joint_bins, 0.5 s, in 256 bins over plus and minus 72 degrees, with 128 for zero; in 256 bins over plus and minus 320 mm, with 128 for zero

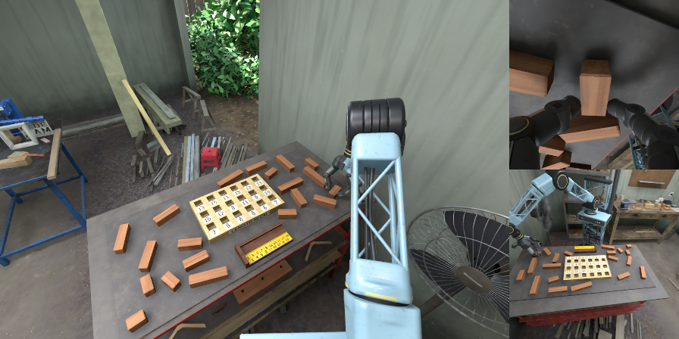R joints 9 54 -16 75 22 72 103, 767 -190 53, -24 24 -94, -70 -72 0, 31, tips 0 -28 176, 30 125 157, 0 26 178, -30 125 157. Torso joints 493. Base. Camera 25 202 823, 76 -1 -65, -2 -100 0

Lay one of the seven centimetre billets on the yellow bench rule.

128 129 128 128 128 128 128 18 128 138 124 128 125 130 128 113 121 128 125 130 128 128 128 128
